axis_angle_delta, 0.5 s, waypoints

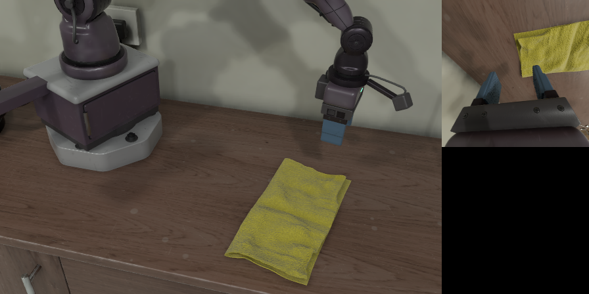R 433 210 913, 0 1 -100, 23 -97 -1, 60. Camera 700 -470 1392, -50 62 -61, 77 64 2

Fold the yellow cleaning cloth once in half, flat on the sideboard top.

position: 0.0 0.1 0.9; rotation: -0.87 -0.48 -0.04 0.5
